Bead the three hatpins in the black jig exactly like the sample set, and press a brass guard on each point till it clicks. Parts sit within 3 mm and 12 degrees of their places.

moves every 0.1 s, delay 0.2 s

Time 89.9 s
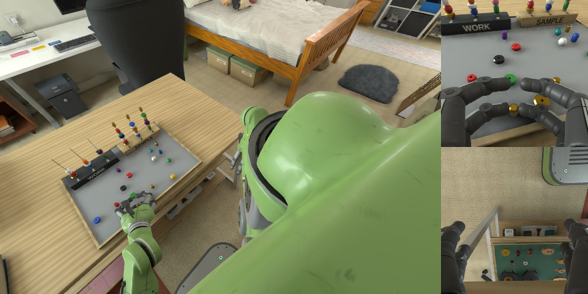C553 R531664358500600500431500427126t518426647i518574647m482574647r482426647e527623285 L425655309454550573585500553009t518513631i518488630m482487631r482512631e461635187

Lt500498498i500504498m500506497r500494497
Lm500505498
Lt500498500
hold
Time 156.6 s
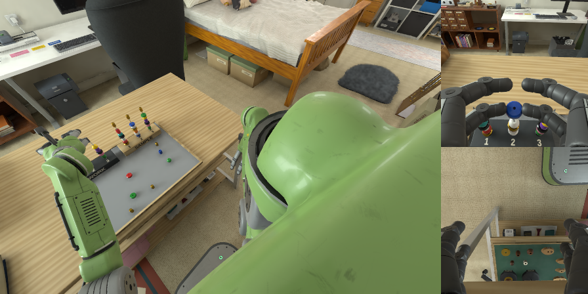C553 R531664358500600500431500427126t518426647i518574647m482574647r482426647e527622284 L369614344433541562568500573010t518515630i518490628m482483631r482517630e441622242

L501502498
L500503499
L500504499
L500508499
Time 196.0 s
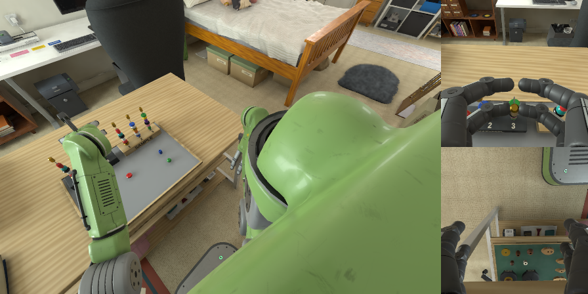C553 R531664358500600500431500427126t518426647i518574647m482574647r482426647e527622284 L383614352437551559569501573004t518512629i518492629m482489631r482512630e444615249

L491501507
L495502504
L498501500
L499502498
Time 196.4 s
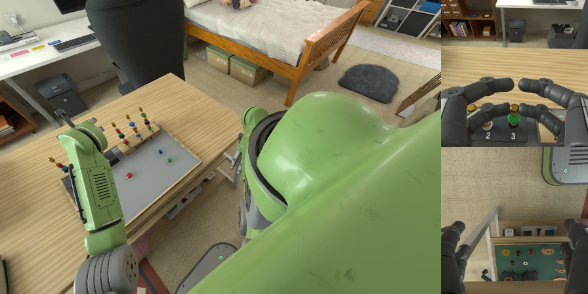C553 R531664358500600500431500427126t518426647i518574647m482574647r482426647e527622284 L379614356437551559569501573004t518512629i518492629m482489631r482512630e442613252

L500502498
L500503499
L500503499
L500504499
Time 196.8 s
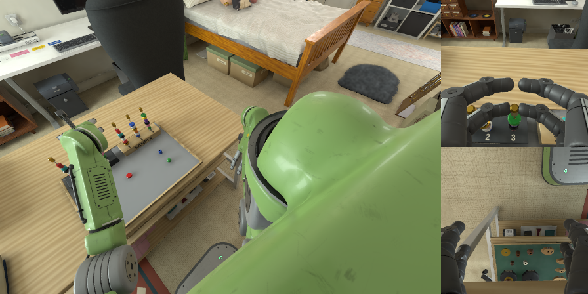C553 R531664358500600500431500427126t518426647i518574647m482574647r482426647e527622284 L379615356437551559569501573004t518512629i518492629m482489631r482512630e442614252

L500504498
L500502498
hold
Le500505501
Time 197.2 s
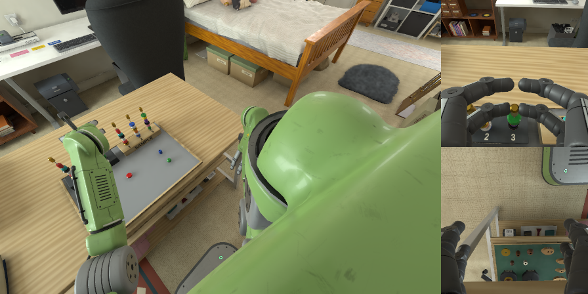C553 R531664358500600500431500427126t518426647i518574647m482574647r482426647e527622284 L379617356437551559569501573004t518512629i518492629m482489631r482512630e442614251

hold
hold
hold
hold
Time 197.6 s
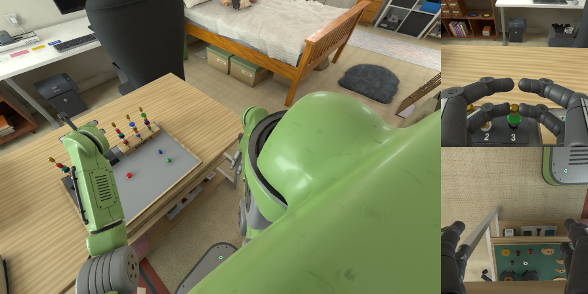C553 R531664358500600500431500427126t518426647i518574647m482574647r482426647e527622284 L378617356437551559569501573004t518512629i518492629m482489631r482512630e442615252

hold
L500498498
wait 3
Lm500504498r500496498
Lt500502501i500497501m500501499r500499499
Lt500504502i500494502m500497500r500502500
Li500493502m500496500r500503500
Lm500496500r500503500
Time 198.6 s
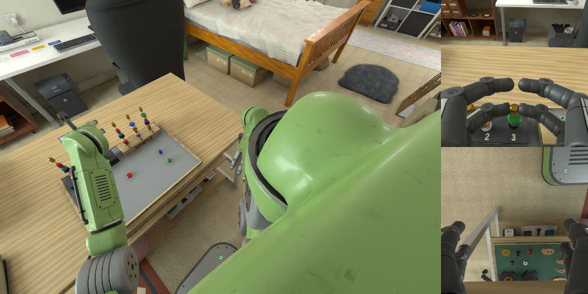C553 R531664358500600500431500427126t518426647i518574647m482574647r482426647e527622284 L378617356437551559569501573006t518512630i518490629m482488631r482513630e442615252

Lt500501500
Lm500499500
hold
L500498499
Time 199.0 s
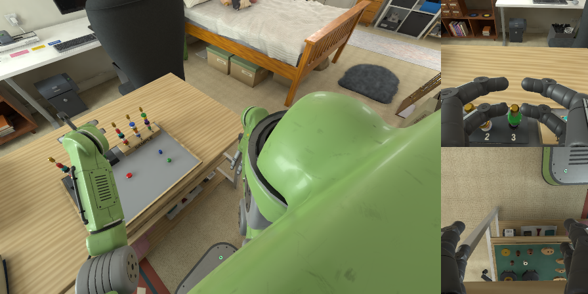C553 R531664358500600500431500427126t518426647i518574647m482574647r482426647e527622284 L378617356437551559569501573015t518516631i518485631m482484631r482516631e442615252

L500496499
L500493498
L500490498
L500491499
hold
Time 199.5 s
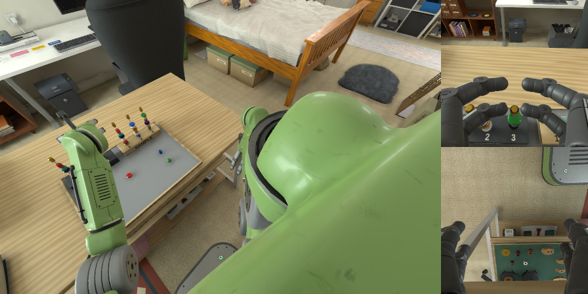C553 R531664358500600500431500427126t518426647i518574647m482574647r482426647e527622284 L378616356437551559569501573015t518516631i518484631m482484631r482516631e442614252

hold
hold
Lt500495500i500505500m500505500r500495500
hold
Lt500495500i500505500m500505500r500495500
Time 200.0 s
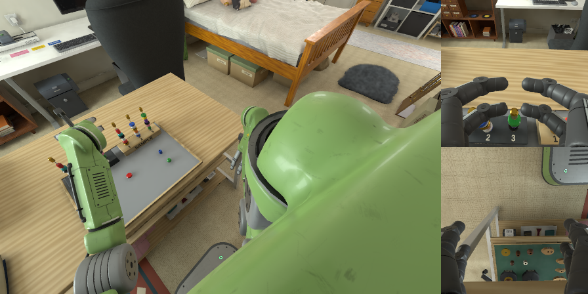C553 R531664358500600500431500427126t518426647i518574647m482574647r482426647e527622284 L378614356437551559569501573015t518516631i518484631m482484631r482516631e442614253

Lt500496500i500505500m500505500r500495500
Lt500497500i500505500m500505500r500495500
Lt500497500i500505500m500505500r500495500
Lt500496500i500505500m500505500r500495500
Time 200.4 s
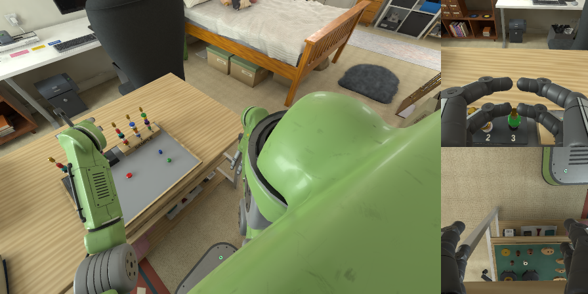C553 R531664358500600500431500427126t518426647i518574647m482574647r482426647e527622284 L378614356437551559569501573001t518509631i518491631m482491631r482509631e442614253

Lt500498500i500501500m500501500r500499500
Lt500496497i500508495m500508495r500493496
Lt500498498i500505497m500505497r500495497
L500500498
L500502498r500496498
L500503498
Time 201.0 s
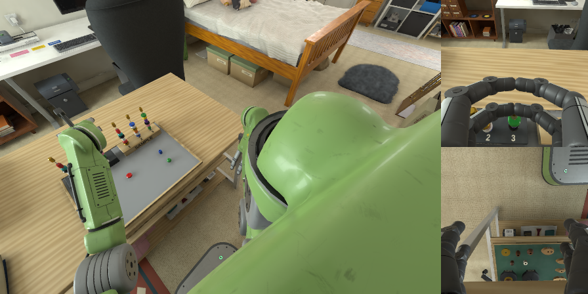C553 R531664358500600500431500427126t518426647i518574647m482574647r482426647e527622284 L378614356437551559569501573000t518507630i518495631m482494631r482506631e442614253

L500504499
L500506499m500503498r500497498
L500508499t500499499i500503498
L500510499
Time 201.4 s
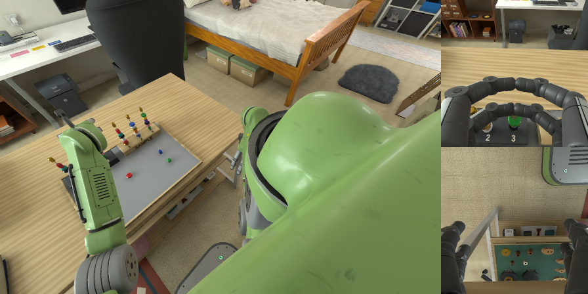C553 R531664358500600500431500427126t518426647i518574647m482574647r482426647e527622284 L378614356437550559569501573000t518507631i518495631m482494631r482506630e442614252

L500512498
hold
L500512498
Lr500498499
Lm500502499
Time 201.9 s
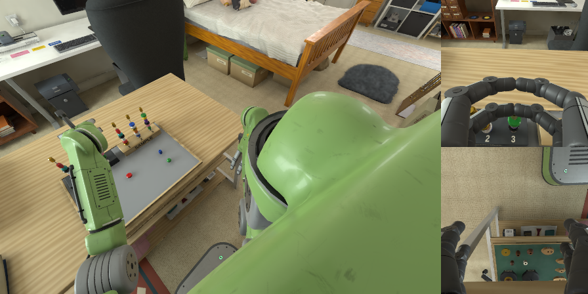C553 R531664358500600500431500427126t518426647i518574647m482574647r482426647e526622285 L378615356437549559569500573000t518507630i518495631m482494629r482507629e441615252

hold
L501508498t500501499i500500499m500500499r500499500
L501501498t500508501i500492500m500491501r500508501
L505497493t500516500i500483500m500482501r500517501
L513495482t500517502i500481501m500480502r500520502
L521497470502500502500i500486500m500486501r500516501
L527502460505500504500r500507500
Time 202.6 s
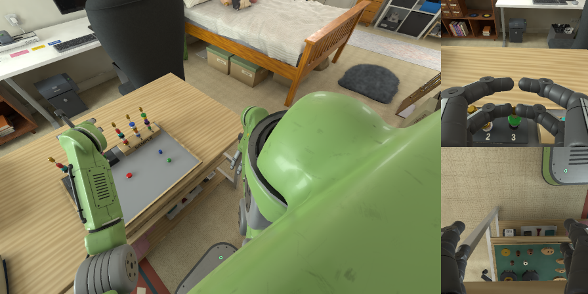C553 R531664358500600500432500427126t518426647i518574647m482574647r482426647e527622284 L379614355437551559569501573011t518515631i518488630m482487630r482512630e442614252

L529506454506500506500t500501500m500498500r500502500
L528509452507500507500t500499499r500499500
L527510453507499508500
L526511452507499508500t500499499m500501500
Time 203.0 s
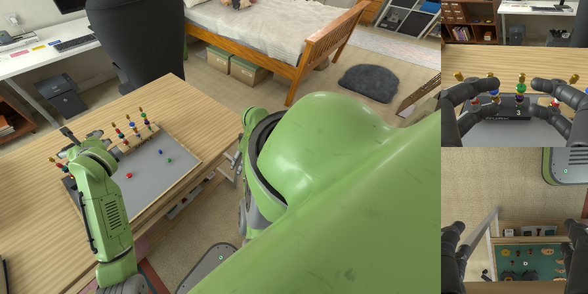C553 R531664358500600500431500427126t518426647i518574647m482574647r482426647e527622284 L390615339435544562569500573036t518526632i518475630m482474631r482527631e450624235

L524511454507500507500i500501500r500499500
L522512458505500506500
L517510467504500505500
L510509479
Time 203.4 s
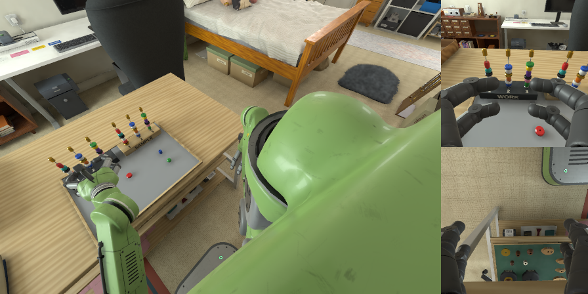C553 R531664358500600500431500427126t518426647i518574647m482574647r482426647e527622284 L401619319431530566569500573035t518525631i518474630m482474631r482526631e458633209

L505507489
hold
hold
hold
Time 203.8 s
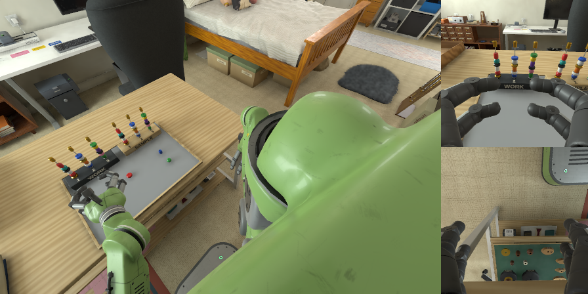C553 R531664358500600500431500427126t518426647i518574647m482574647r482426647e527622285 L406623309430524567569500572034t518525631i518475630m482474631r482525631e460634196

hold
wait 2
L501501500
hold
L500500499
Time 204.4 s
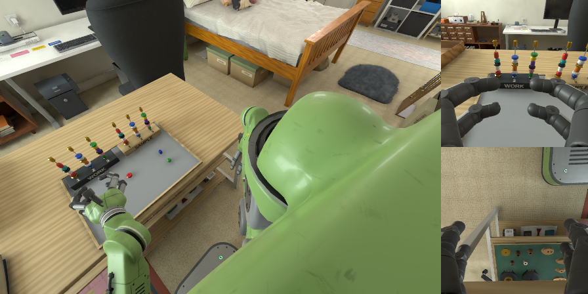C553 R531664358500600500431500427126t518426647i518574647m482574647r482426647e527622284 L406623309430525567569500573034t518525631i518475630m482474631r482525631e460634196

hold
hold
hold
hold
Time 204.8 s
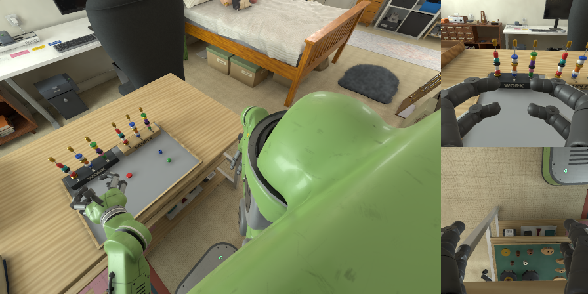C553 R531664358500600500431500427126t518426647i518574647m482574647r482426647e527622284 L406623309430525567569500573034t518525631i518475630m482474631r482525631e460634196

hold
hold
hold
hold
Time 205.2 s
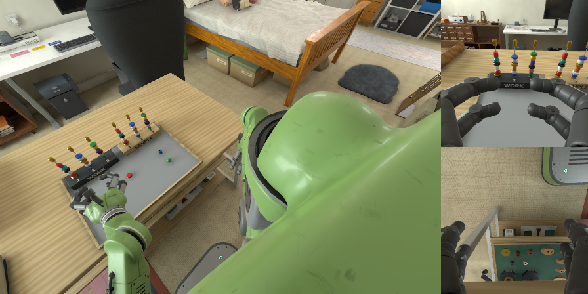C553 R531664358500600500431500427126t518426647i518574647m482574647r482426647e527622284 L406623309430525567569500573034t518525631i518475630m482474631r482525631e460634196

done
